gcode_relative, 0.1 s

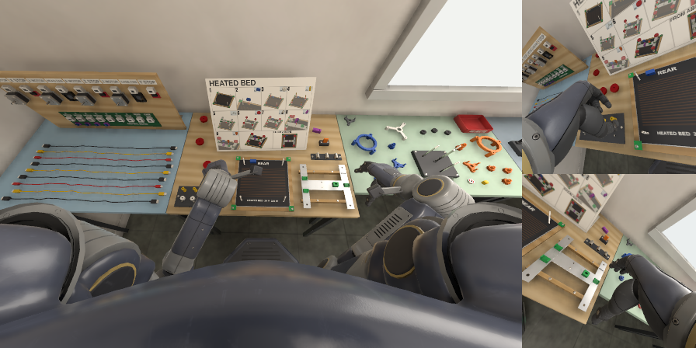R 322 -341 151, 0 0 -100, 100 0 0, 96, tips 15 -12 123, 21 106 124, 4 106 125, -13 107 122, -28 104 102. L 352 122 126, 1 -1 -100, -93 -38 -1, 16, tips 14 -25 124, 15 -69 125, 7 -44 74, -10 -41 66, -21 -39 60. Base. Head 0 63. Camera 94 0 685, 45 0 -89, 0 -100 0

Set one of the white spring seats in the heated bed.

T2 G91 G1 X-1.2 Y0.4 Z0.4 A0.0 B0.0 C0.0 S16.5
